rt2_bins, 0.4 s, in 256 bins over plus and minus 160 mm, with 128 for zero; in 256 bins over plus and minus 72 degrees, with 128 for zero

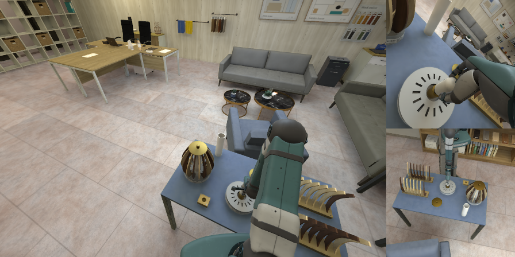R 439 -166 944, 0 0 -100, 90 -44 0, 29, tips 15 16 124, 15 78 125, 6 43 74. Base. Camera 24 168 1820, 75 -4 -66, -6 -100 0

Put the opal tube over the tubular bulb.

0 148 132 161 128 128 131 114 128 123 128 128 134 128 128 128 128 128 128 128
